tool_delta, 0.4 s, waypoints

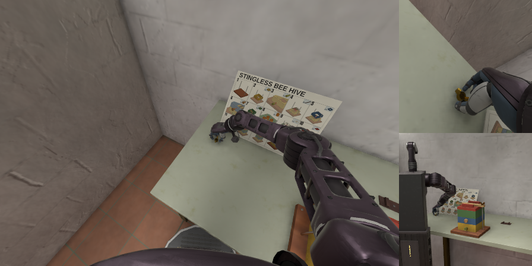R 84 629 438, 0 100 -1, -92 0 40, 16, tips 12 20 104, 13 59 106, 5 37 62, -8 34 56, -18 33 50. Base. Camera 643, 0 80 60, 100 0 0

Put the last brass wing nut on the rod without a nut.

R500500500500500500490t500507500i500491499m500500500r500500499l500500500 B500500500
